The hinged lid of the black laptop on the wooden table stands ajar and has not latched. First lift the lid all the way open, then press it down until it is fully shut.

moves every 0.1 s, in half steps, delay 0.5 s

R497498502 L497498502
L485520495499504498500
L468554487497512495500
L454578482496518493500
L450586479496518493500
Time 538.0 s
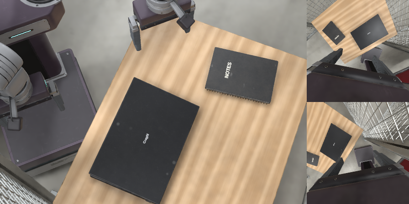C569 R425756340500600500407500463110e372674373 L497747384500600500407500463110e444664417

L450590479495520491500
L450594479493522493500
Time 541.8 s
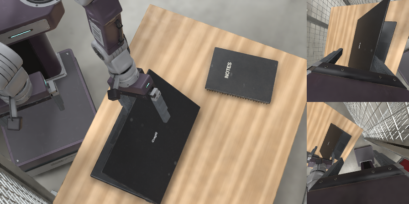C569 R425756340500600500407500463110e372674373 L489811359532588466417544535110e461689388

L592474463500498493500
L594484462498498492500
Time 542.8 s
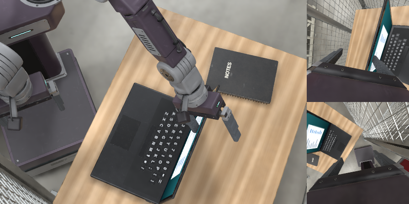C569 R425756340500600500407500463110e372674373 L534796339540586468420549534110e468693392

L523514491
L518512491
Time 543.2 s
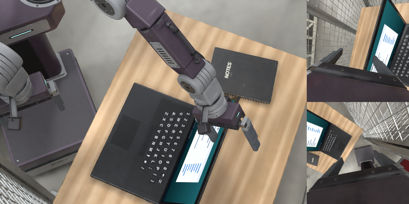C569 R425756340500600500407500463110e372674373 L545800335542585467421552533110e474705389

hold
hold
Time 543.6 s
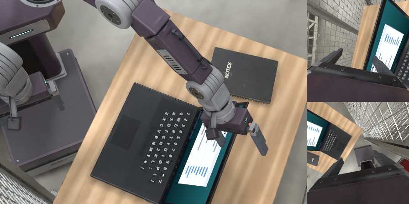C569 R425756340500600500407500463110e372674373 L550803333543584467422553533110e477713388

L428552528515498524500
L431542528516498526500
L435526528515498524500
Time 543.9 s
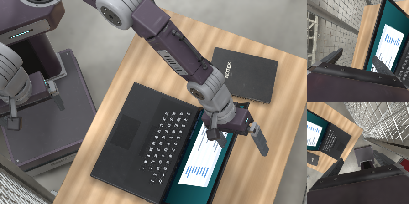C569 R425756340500600500407500463110e372674373 L550804333543584467422553533110e477714388

L438508526515498521500
L437484524512498516500
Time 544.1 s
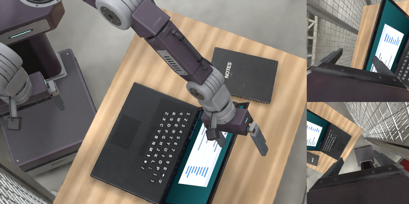C569 R425756340500600500407500463110e372674373 L549805333541585468421551534110e476714388

L430468527507500512500
L411464535507500512500
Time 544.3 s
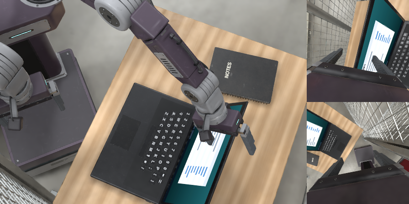C569 R425756340500600500407500463110e372674373 L541811336534590473417542535110e476714387

R496498500 L398466541508500514500
L392472542509500515500
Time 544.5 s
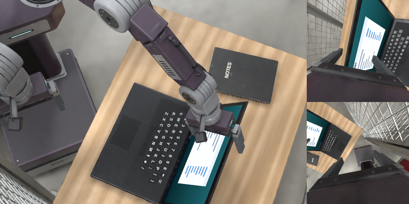C569 R425756340500600500407500463110e372674373 L535814339527594479413533537110e475714387

L392480542508500514500
L393490544507500512500
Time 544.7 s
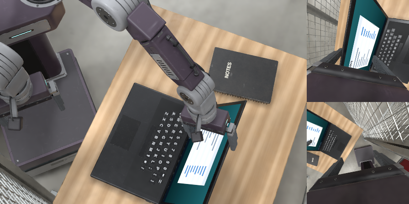C569 R425756340500600500407500463110e372674373 L530813341522596483411527537110e474710387

L393498544507500512500
L395510543507500512500
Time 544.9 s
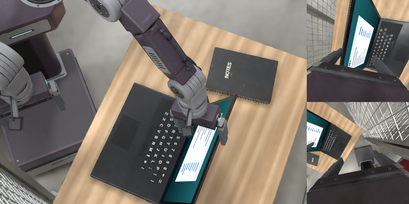C569 R425756340500600500407500463110e372674373 L522808345520597484411524538110e471702388

R496498500 L398520541507500512500
L402534539506500510500
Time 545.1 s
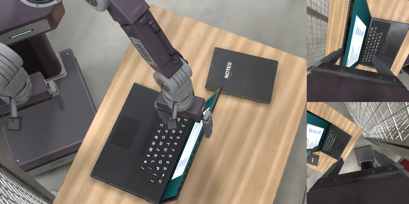C569 R425756340500600500407500463110e372674373 L511805349516598487410519538110e466694389

L408546537507500507500
L415560533507500507500
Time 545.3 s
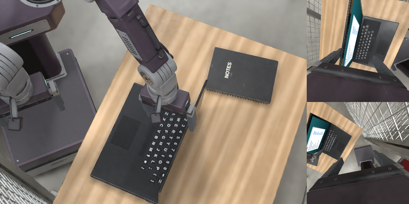C569 R425756340500600500407500463110e372674373 L501804354512599489409516539110e462688390

L423568531506500506500
R498500501 L432576527503500505500
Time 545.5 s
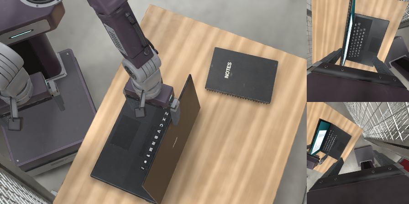C569 R425756340500600500407500463110e372674373 L490805358509599492409511539110e459685390

L440584525503500505500
L451588520504500502500
